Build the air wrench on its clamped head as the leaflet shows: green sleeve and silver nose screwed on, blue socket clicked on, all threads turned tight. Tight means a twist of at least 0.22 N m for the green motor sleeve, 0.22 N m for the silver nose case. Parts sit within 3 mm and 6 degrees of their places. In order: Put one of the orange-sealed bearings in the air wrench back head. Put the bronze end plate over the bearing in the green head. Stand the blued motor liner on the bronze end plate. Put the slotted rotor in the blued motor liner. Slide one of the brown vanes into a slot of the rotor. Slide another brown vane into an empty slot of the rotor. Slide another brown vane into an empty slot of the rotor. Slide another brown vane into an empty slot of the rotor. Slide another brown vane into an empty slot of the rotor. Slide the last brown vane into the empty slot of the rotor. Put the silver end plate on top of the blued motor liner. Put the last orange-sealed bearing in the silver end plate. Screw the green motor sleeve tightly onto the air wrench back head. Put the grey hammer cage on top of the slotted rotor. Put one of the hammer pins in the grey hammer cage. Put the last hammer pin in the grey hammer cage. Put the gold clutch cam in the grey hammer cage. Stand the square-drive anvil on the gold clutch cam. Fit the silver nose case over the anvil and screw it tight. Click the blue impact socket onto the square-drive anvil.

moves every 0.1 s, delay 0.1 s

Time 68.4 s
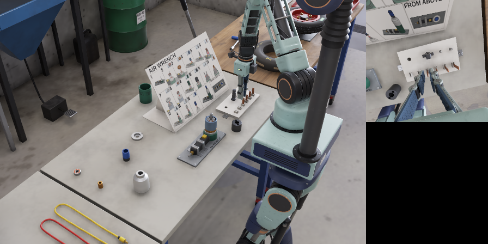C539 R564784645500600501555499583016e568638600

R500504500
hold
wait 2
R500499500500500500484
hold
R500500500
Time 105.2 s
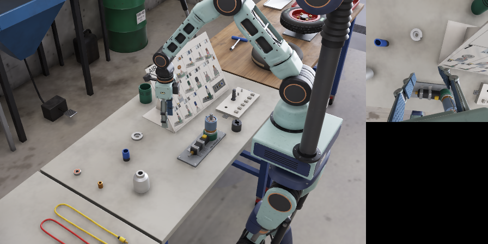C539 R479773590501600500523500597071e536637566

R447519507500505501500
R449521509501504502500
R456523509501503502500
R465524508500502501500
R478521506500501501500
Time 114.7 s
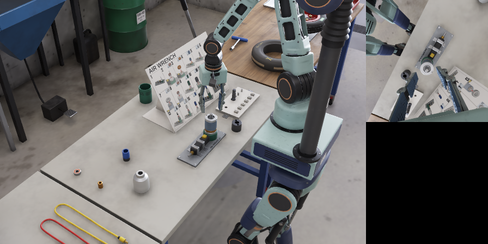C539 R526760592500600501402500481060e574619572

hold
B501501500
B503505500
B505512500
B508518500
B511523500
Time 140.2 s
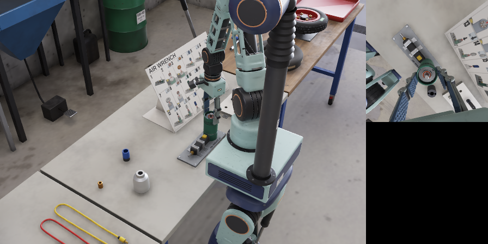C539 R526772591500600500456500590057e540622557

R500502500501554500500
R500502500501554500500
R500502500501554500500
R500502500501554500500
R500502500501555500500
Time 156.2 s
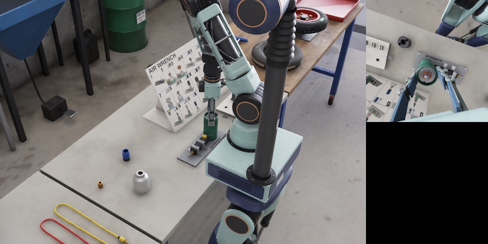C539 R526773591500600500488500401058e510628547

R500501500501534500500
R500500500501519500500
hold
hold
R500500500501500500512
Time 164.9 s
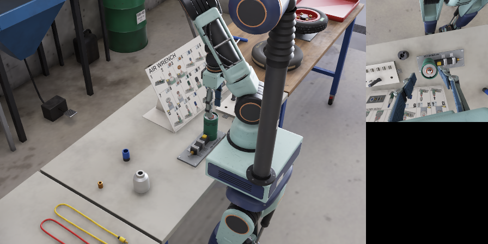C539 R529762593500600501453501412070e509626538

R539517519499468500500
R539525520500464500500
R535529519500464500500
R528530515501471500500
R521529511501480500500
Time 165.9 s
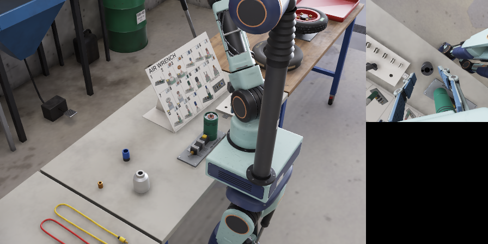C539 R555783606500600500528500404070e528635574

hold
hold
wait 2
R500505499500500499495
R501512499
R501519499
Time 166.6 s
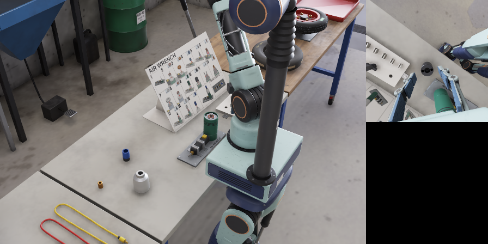C539 R555784606500600501527500404066e528636574

R501522500
R500518500
R500511500
R500505500
hold
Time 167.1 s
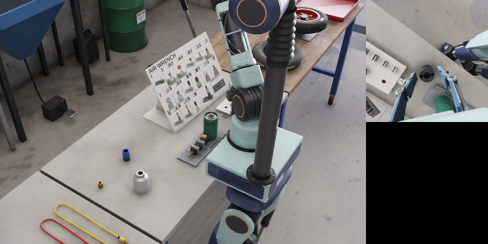C539 R555793606500600500527500404065e531641582

hold
hold
R500499500500500500460
R500500500500500500460
R500500500500500500460
R500500500500500500460
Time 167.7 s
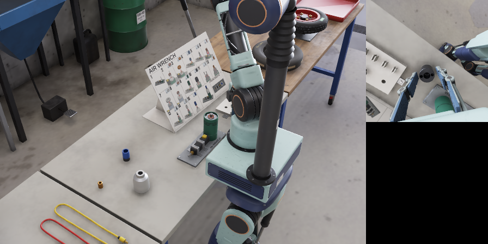C539 R555793606500600501527500404052e531641582

R500500500500500500460
R500500500500500500490
R500500500500500500490
R500500500500500500490
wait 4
R500495500
R499488499500501500500
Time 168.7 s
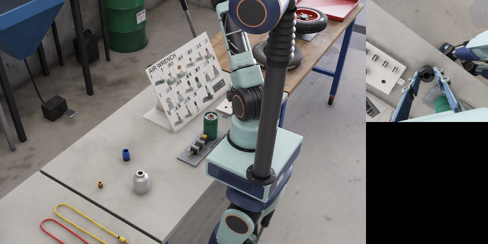C539 R555793606500600501527500404042e531641582

R496476497500504500500
R492466494500507500500
R487459491500515500500
R482457488499522500500
R477457487499528500500
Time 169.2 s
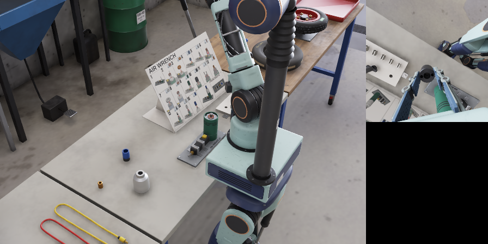C539 R552779603500600501515501401042e524633569

R473460485499531500500e476484446
R468465484500530500500
R464470483500527499500
R465479485499520499500
R468489487499513500500
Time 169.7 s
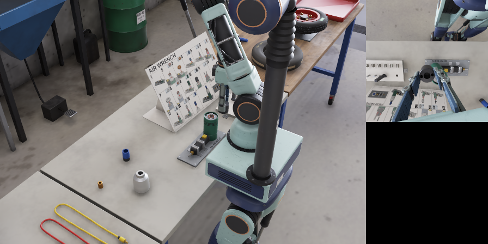C539 R537759595500600501463501407042e514624540

R477498492
R487503496500502501500
R495503499
hold
hold
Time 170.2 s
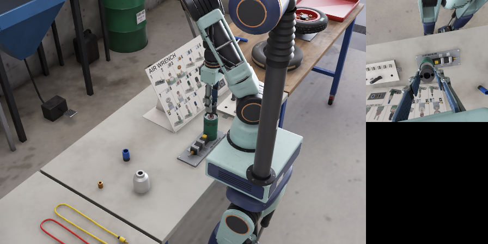C539 R526757591500600500452500412042e510624532

hold
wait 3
R500502500
R500506500
R500507500
R499506500
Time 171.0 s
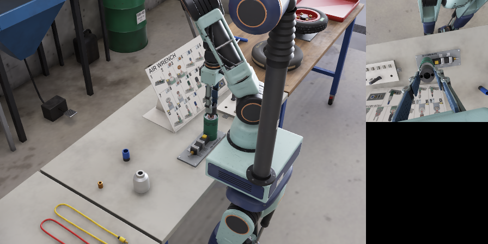C539 R526758591500600500452500412042e510624533

R500507500
R500508500
R500507500
R500504500
R500502500
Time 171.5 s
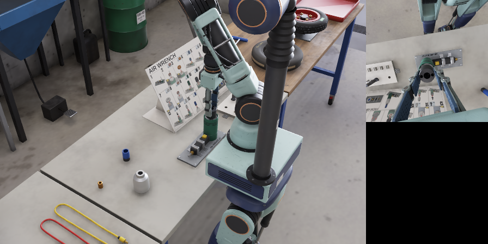C539 R526763591500600500452500412042e508626537

hold
hold
R500501500500501500512
hold
R500501500500500500500
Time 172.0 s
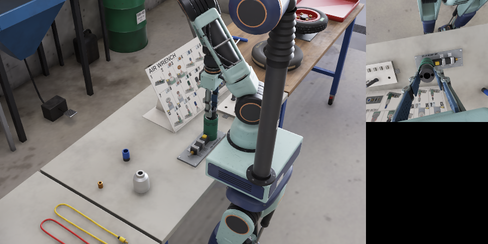C539 R526763591500600500451500413045e508626537

hold
hold
hold
R500495500
R500489500
R500483501
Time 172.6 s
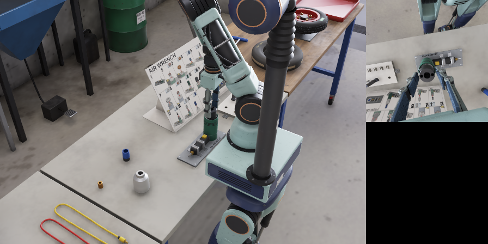C539 R526762591500600500452500412054e508626536

R501480503
R506483510500499500500
R512490518500498500500
R518498530499496500500
R524504537499494500500
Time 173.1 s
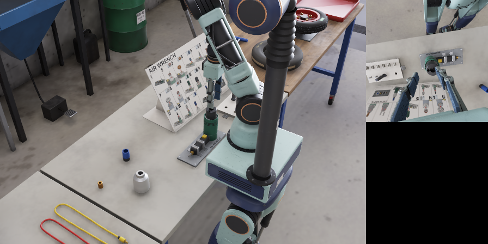C539 R530754597500600501454500411054e511624534

R528508541500491500500
R529511543501488500500
R528513542501486500500
R527514542501485500500
R527515543501484500500
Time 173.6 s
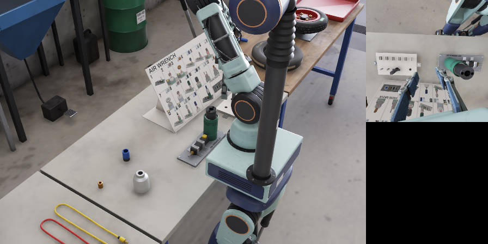C539 R544760619500600499473499404054e512632558

R527516543501484500500
R525517542501484500500
R524517543502484500500
R522518544502485500500e516528534
R520519544501487500500
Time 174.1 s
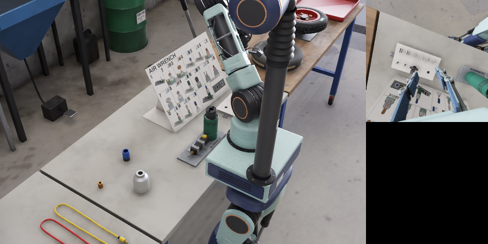C539 R558769642500600499503499400054e521645580

R515520543501489500500
R509521541502492500500
R502521533502494500500
R496521522
R495518512
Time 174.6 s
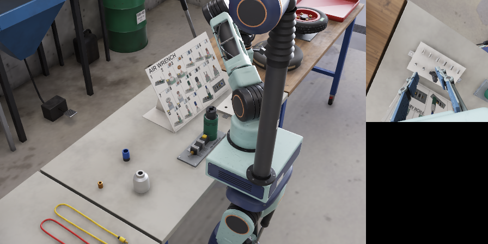C539 R564780663500600499519499402054e529662596

R497513505
R499507501501499500500
R499502500
hold
hold
hold
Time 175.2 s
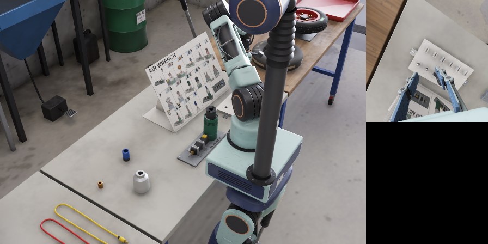C539 R563785665500600500520500402054e530667599

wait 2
R500504500500500500468
R501509500
R501515500
R500518500
R500515499
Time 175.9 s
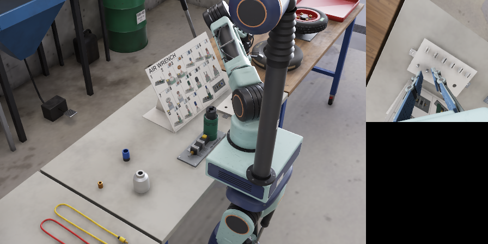C539 R563790665500600500520500402023e530669600

R500509500
R500504500
R500502500
hold
hold
R500500500500500499478
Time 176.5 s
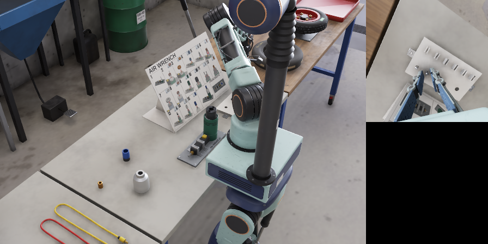C539 R563793665500600500520500402022e530672601

hold
R500500500500500500500
hold
hold
hold
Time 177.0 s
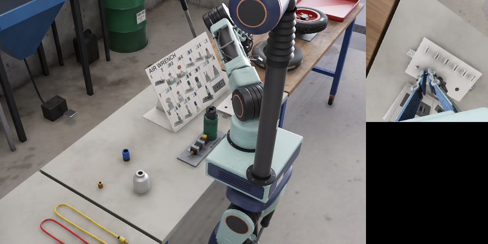C539 R563793665500600500520500402007e530672601

hold
hold
R500496500
R500491500
R500488499
R500486499
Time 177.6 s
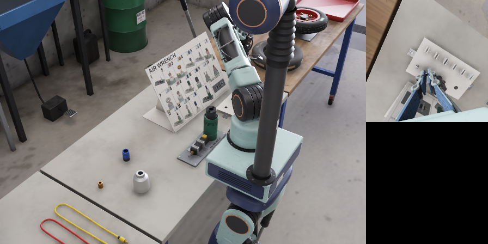C539 R563791665500600500520500402007e530671600

R500479500
R499472498
R496466492
R493465485e489473482
R488467476e485470477
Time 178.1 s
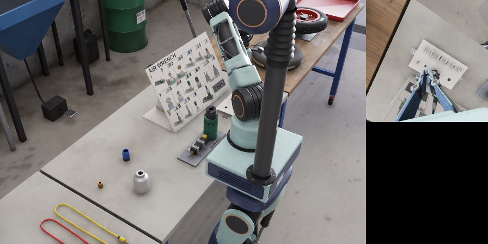C539 R562777662500600501520501402007e529662596

R484473467e484468473
R481480460
R479484456
R477487453
R477488453
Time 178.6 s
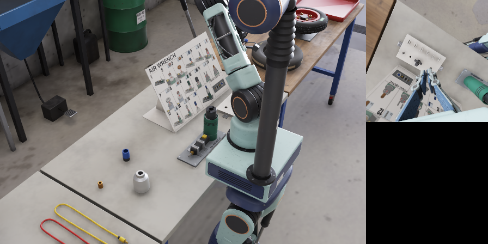C539 R552764642500600501520501402007e521644580

R477488453
R477487453
R478487454
R478487455
R477486455
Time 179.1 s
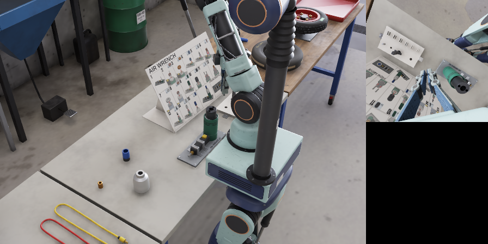C539 R540757617500600501520501402007e518629558

R477485455e506481455
R480488461e509485460
R484492469
R489497479
R494500489
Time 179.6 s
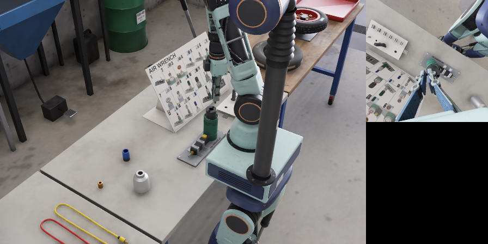C539 R530751596500600501520501402007e523619535

R497502496
hold
R500500500
hold
hold
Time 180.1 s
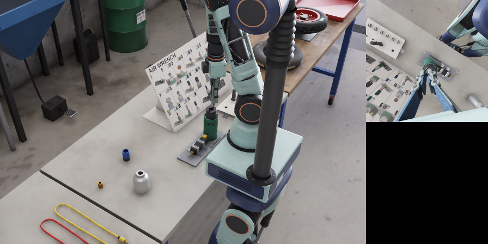C539 R528752594500600500520500402007e524618534

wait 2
R500503500
R500505500
R500506501
R499506500
R499506500
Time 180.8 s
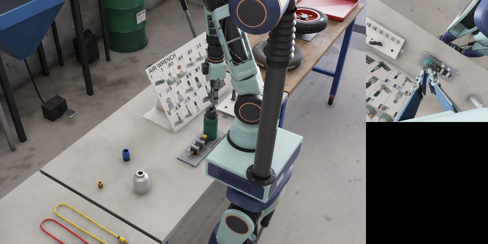C539 R528754595500600500520500402007e522619535

R500505500
hold
hold
hold
R500504500
R501508500
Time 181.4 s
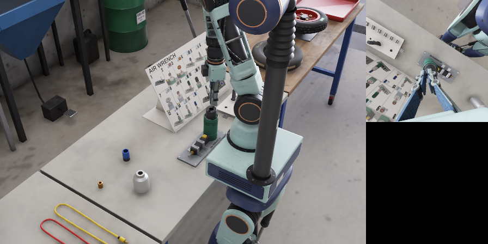C539 R528756595500600500520500402007e521620536

R500508500
R500506500
hold
R500501500
hold
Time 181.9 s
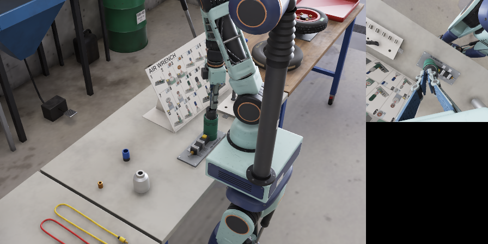C539 R528759595500600500520500402007e519621539

hold
R500500500500500500510
hold
hold
hold
hold
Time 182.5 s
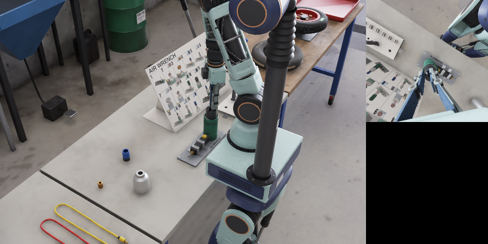C539 R528758595500600500520500402017e519621539

hold
R500496500500499500506
R500490501
R502486504500500500500
R505488510
R510495522
R516502532
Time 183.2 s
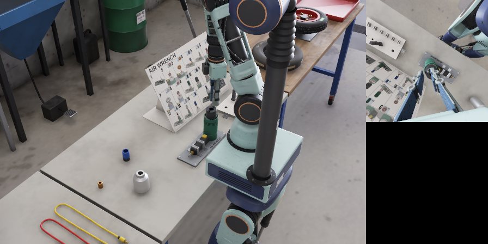C539 R529754597500600500520500402023e522620537

R521508540
R523512545
R524515548
R524516548
R524516547
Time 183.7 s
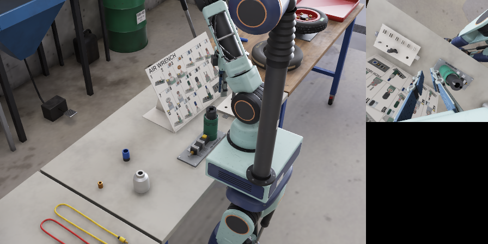C539 R540758618500600499520499402023e517629558

R523516546
R523516546
R524516546
R524517546
R523518546
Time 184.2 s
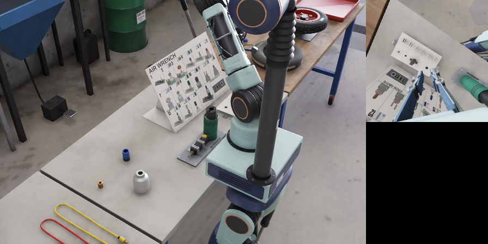C539 R553767643500600499520499402023e521645581

R523519547
R522520545
R519522539
R515524531
R509521519e509524512
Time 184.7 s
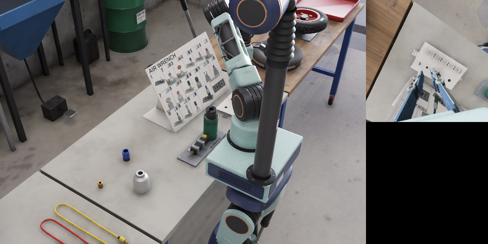C539 R565778667500600499521499402023e531666598

R504514509502500500500e503513506
R500506503e499504501
R500502501
hold
hold
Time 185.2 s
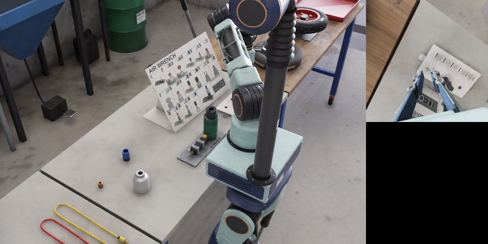C539 R568785672500600500521500402023e534673602

hold
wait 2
R500504500
R500509500
R500515500
R500518500
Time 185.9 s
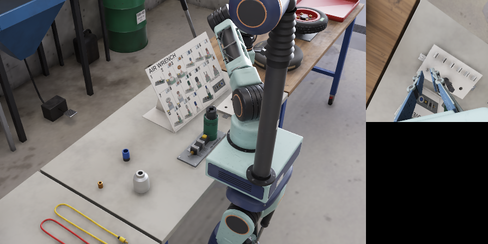C539 R568787672500600500521500402023e534674602

R500515499
R500509500
hold
R500501500
hold
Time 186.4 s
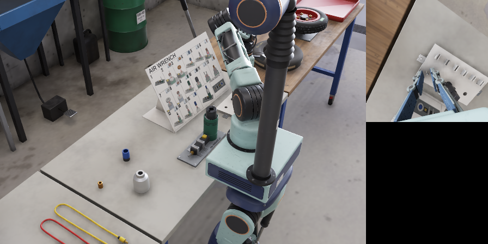C539 R568793672500600500521500402023e535678604

hold
R500500500500500500477
hold
hold
hold
hold
